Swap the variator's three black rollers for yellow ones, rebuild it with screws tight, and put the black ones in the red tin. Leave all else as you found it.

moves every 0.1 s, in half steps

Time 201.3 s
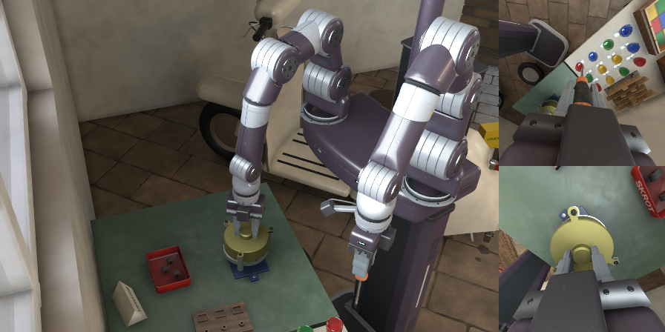C539 R499783523500600500402500521037e516661541 L561729447501600500449500414030e591621483

R499502501499500501500
R499502501
hold
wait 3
R501500501
R501502501500500500519
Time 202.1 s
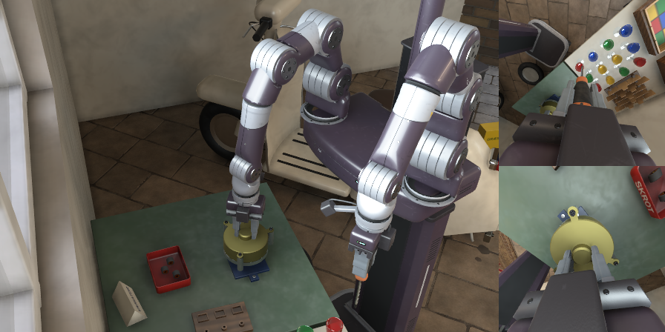C539 R498784523500600500402500521037e516661541 L561729447501600500449500414030e591621483

hold
R501500501
hold
hold
hold
R500468503 L485500533500502500500
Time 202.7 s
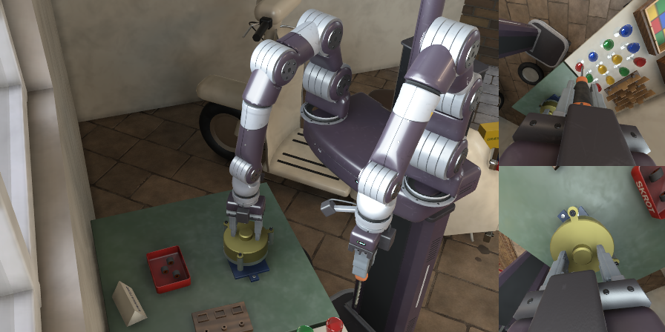C539 R499783523500600500402500521056e516662540 L560729447501600500449500414030e591621483

R497436509500504500504 L469504565500504500500
R483434536500520500500 L459506585500506500500
R467448565500538500500 L453508596501506501500
R454466583500552500500 L449508601501506501500
R449480592501558499500 L449508601501508501500
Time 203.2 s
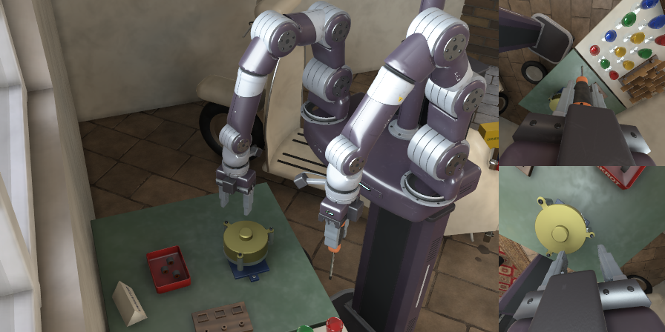C539 R490770537500600499413500550060e516650552 L548731471501600499444499417030e587621491

R449486595501558499500 L451510599503508503500
R449486592501558501500 L452510598504508501500
R451484593503560500500 L452508598
R451484593503558500500 L454508599501504501500
R449486595501558501500 L454508599
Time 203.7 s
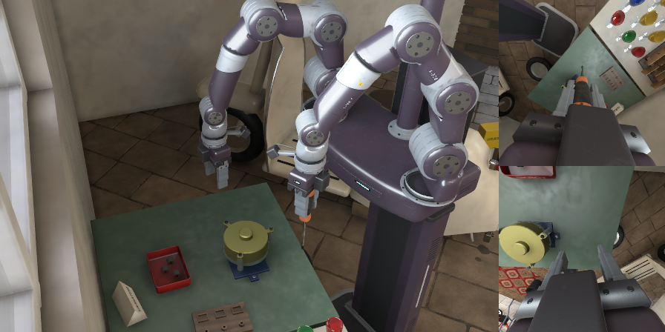C539 R476766563500600499452501588060e509647568 L534734497501600498439499421030e578623499

R448486594501560501500 L454510599
R451486593503560500500 L452510598504496501500
R449484592503558500500 L453510596504494501500
R453486585503554500500 L455514595503492500500
R461488573503546500500 L459522588501492501500
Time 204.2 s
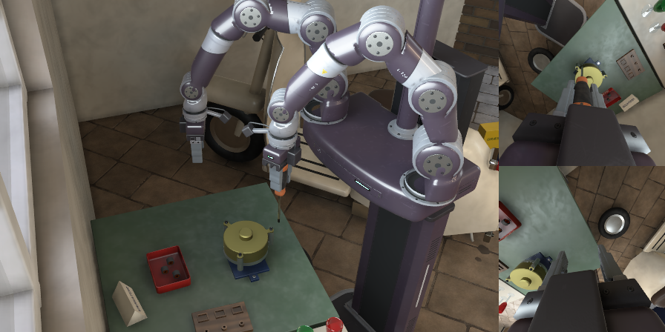C539 R462763587500600499503501600060e503648582 L521738523501600499443500418030e567629510

R477492545501528501500 L473536557501494501500
L491544524
R503496500 L502530504
hold
hold
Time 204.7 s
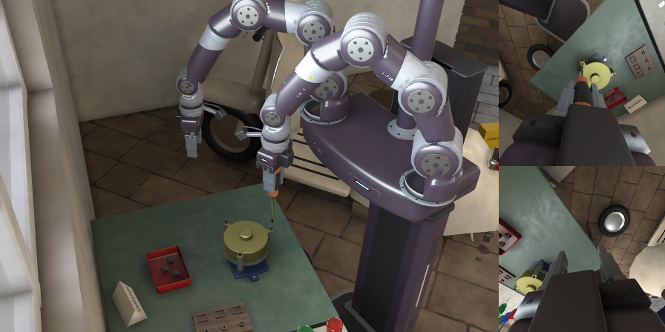C539 R460762590500600500511500599060e502649585 L518745528500600500445500417030e560634515

L501498501
hold
hold
hold
hold
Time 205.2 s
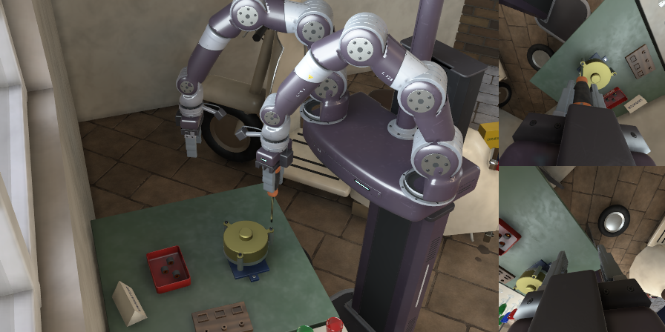C539 R460762591500600500511500599060e502649585 L518745528500600500445500417030e560635515

hold
hold
R504496498 L504498498
hold
R503498497
hold
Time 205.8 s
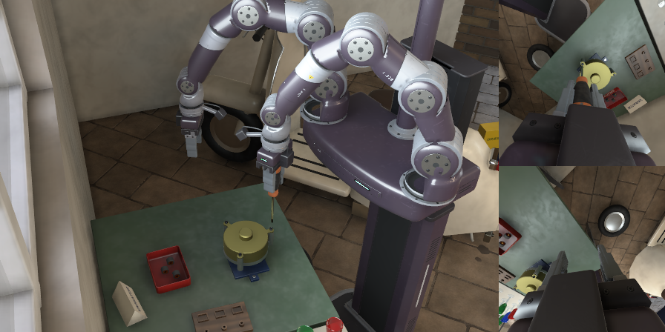C539 R460762590500600500511500599060e502649585 L518745528500600500445500417030e560634515

hold
L501510499
L500524497
L503522497
L504516498
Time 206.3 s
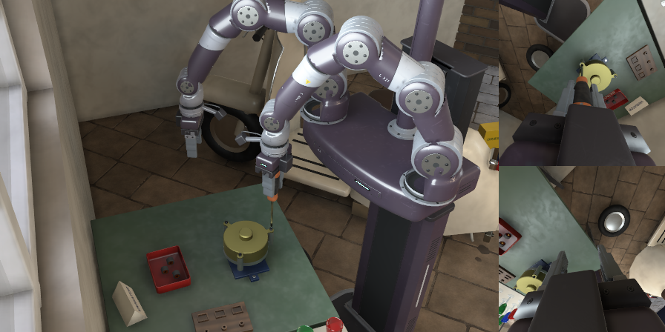C539 R460762590500600500511500599060e502649585 L518749528500600500445500417030e557637516

L504512498
L503508500500506500500
L504506498500530500500
L504504498500558500500
L504504498500584500500
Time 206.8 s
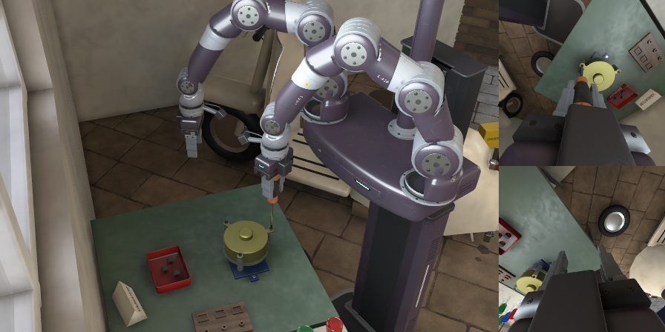C539 R460762590500600500511500599060e502649585 L518751528500600500427500431030e557638516

L504504498499602501500
L504504498499608501500
L504502498499610499500
L504502498500612500500
L506502497500612500500
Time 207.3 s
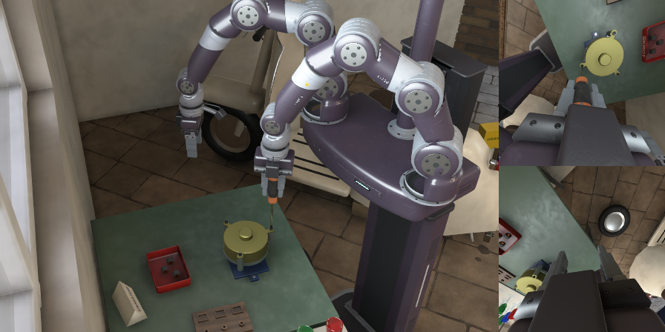C539 R460762590500600500511500599060e502649585 L518751528500600500403500526030e557638516

L504502498499610501500
L504504498497610500500
L504504498497612500500
L506504497500612500500
L504504496500610500500
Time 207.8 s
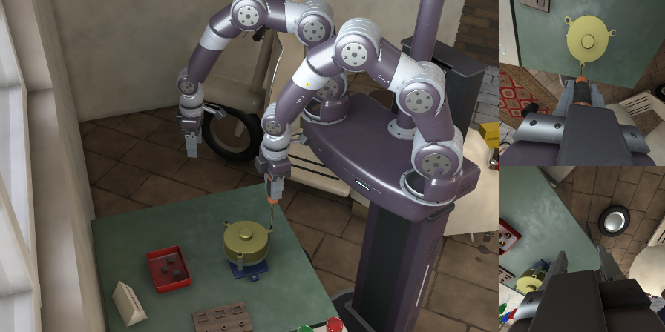C539 R460762590500600500511500599060e502649585 L518751528499600500475499597030e557638516

L503504497499610499500
L504504498497610500500
L504504498497612500500
L504504498499612501500
L503504497499612501500
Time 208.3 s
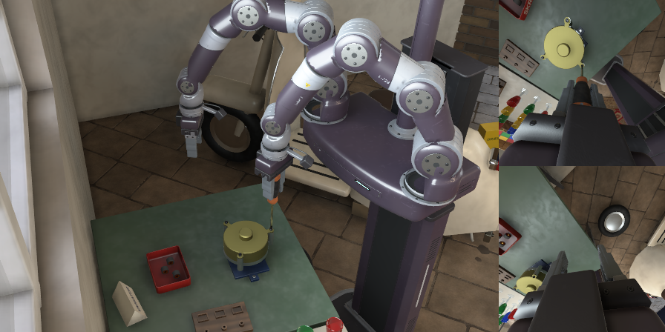C539 R460762590500600500511500599060e502649585 L518751528499600501572500569030e557638516

L503504497497610500500
L503504497497610500500
L503504497499612501500
L503504497499612501500
L503504500497610500500
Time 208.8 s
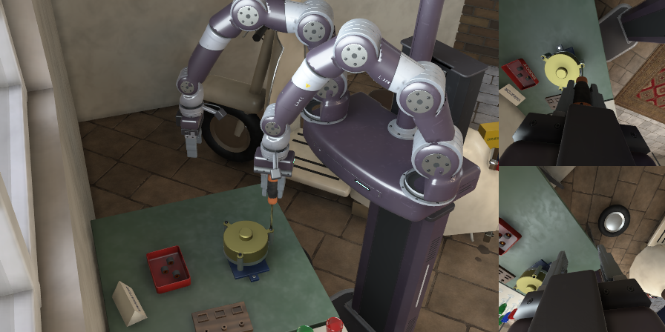C539 R460762590500600500511500599060e502649585 L518751528500600501596500471030e557638515

L503504500497610500500
L504504498499612501500
L504504498500612500500
L504504498500610500500
L504504498500602500500
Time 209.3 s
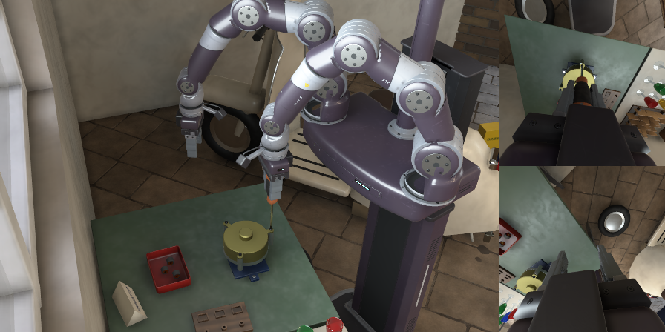C539 R460762590500600500511500599060e502649585 L518751528500600500522500403030e557638516

L504504498500564500500
L504504498500524500500
hold
hold
L504496498
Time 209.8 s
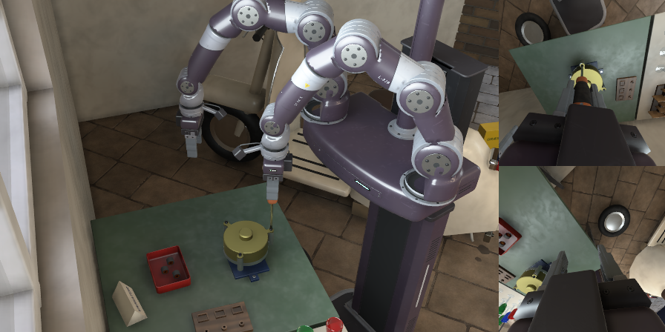C539 R460762590500600500511500599060e502649585 L518751528500600500493500400030e557638516

L504490498500494500500
L503488500500470500500
L503494500500442500500
L504496498499416499500
L503498497499396499500
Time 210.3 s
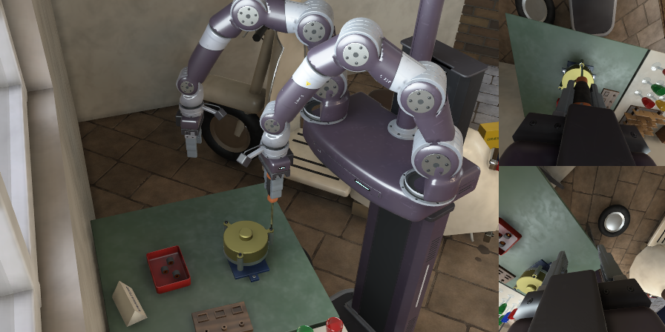C539 R460762590500600500511500599060e502649585 L518750528500600500544500410030e558637516

R503498500 L501498499500386500500
L504498498500384500500
L504498498500384500500
L504498498500384500500
L504498498500384500500
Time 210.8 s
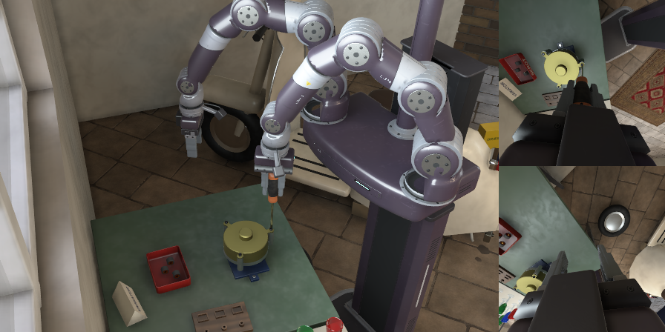C539 R460762590500600500511500599060e502649585 L518750527500600500600500500030e558637515

L504498498501384499500
L504498501501386499500
L504498501500386500500
L503498500500384500500
L503498500500384500500
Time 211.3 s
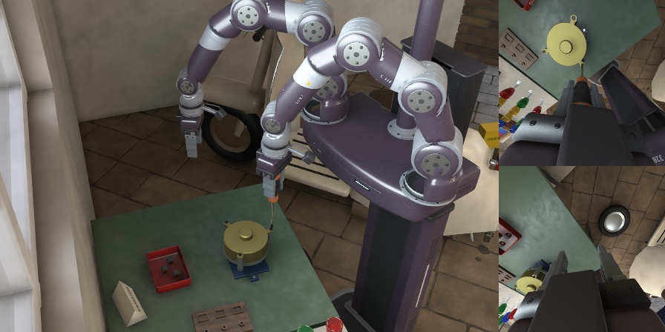C539 R460762590500600500511500599060e502649585 L518750528500600500545500589030e558637516

L504498501500384500500
L504498501501384499500
L503498500503384500500
L503498500500384500500
L503498500500384500500
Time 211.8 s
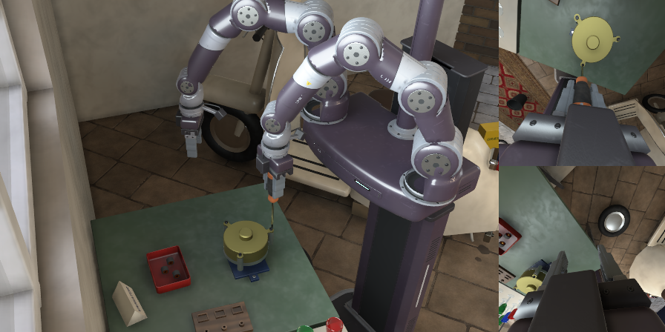C539 R460762590500600500511500599060e502649585 L518750528500600500439500580030e558637516

L501498501500384500500
L503498500500384500500
L503498500500392500500
L503498500501434501500
hold
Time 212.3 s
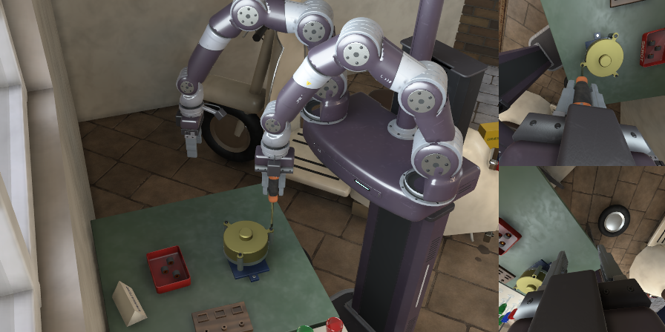C539 R460762590500600500511500599060e502649585 L518750528500600500400500507030e558637516

L503498500500498500500
hold
hold
L501500499
L500502497
L501506499
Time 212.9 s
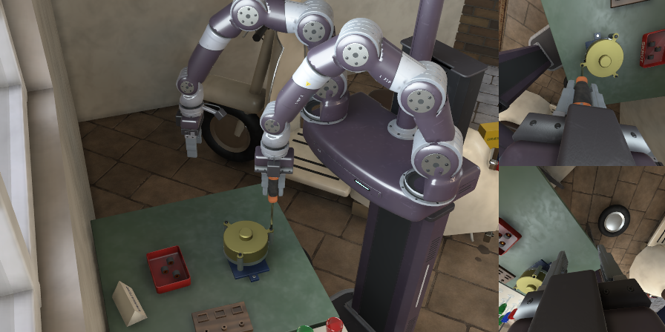C539 R460762590500600500511500599060e502649585 L518750528500600500400500507030e558638516

L503508500500504500500
L503506500500528500500
L504502498499558501500
L504502498499586501500
Re500502500 L501502499500606500500e492498503
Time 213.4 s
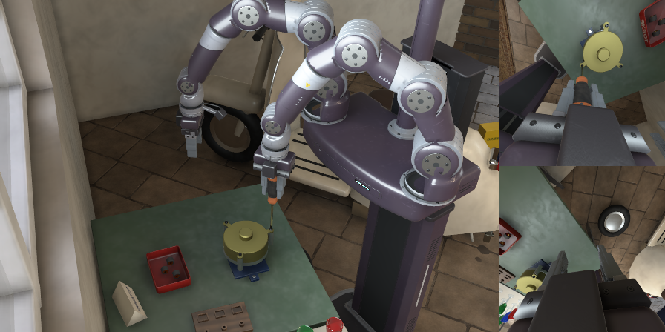C539 R460762590500600500511500599060e502649585 L518751528500600500411500546030e557638516

L501502499500614500500
L504502498499616501500
L506502500499616501500
L504504498499616501500
L504504498500616500500
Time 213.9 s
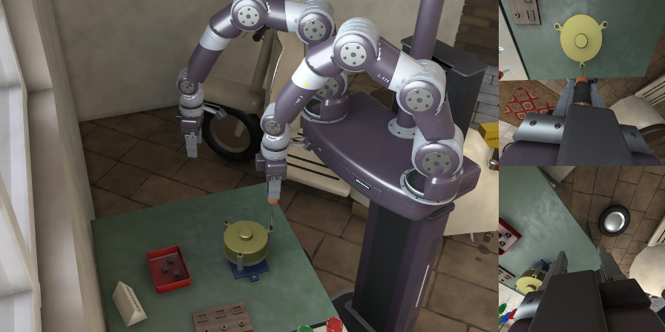C539 R460762590500600500511500599060e502649585 L518751528500600500501500600030e557638516

L504504498500616500500
L504504498500616500500
L504504498499616501500
L506504500499616501500
L504504498499616501500
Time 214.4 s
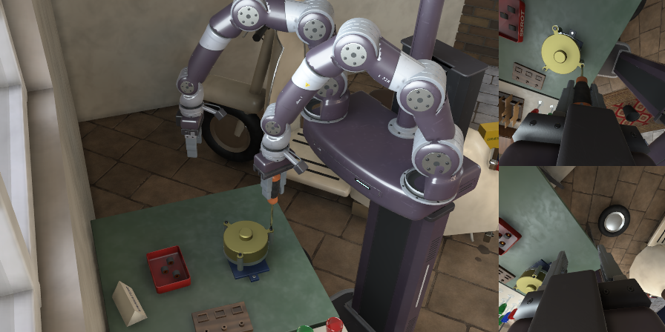C539 R460762590500600500511500599060e502649585 L518751528499600500590500544030e557638516

L504504498500616500500
L504504498500616500500
L504504498500616500500
L504504498499618501500
L504504498499616501500
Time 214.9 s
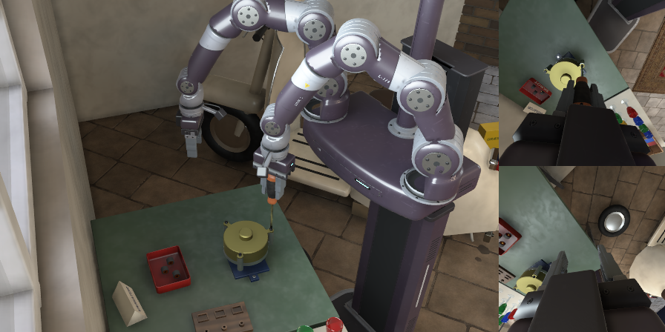C539 R460762590500600500511500599060e502649585 L518751528500600501579501439030e557638516

L504504498497616500500
L504504498500616500500
L503504497500608500500
L504504498500566500500
L504504498499524501500
